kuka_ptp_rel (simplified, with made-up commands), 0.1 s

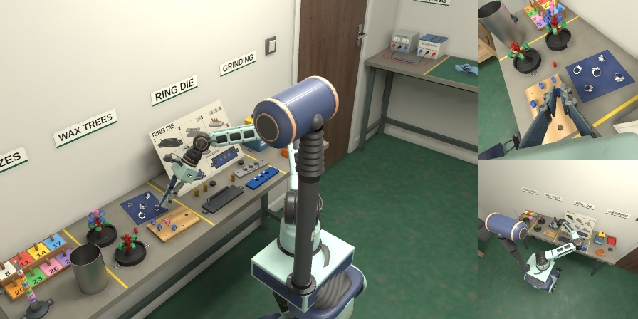R joints 54 77 88 106 120 -49 -29, 559 157 97, 18 60 -78, 96 -29 0, 11. Torso joints 287. Base. Camera -562 857 1135, 59 -59 -55, -72 -69 -3

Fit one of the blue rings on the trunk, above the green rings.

PTP_REL {A1 -2.50, A2 -5.51, A3 -1.53, A4 1.77, A5 -3.08, A6 2.21, A7 13.00}
GRIP(10.6)
SET_torso({t1 2.6})
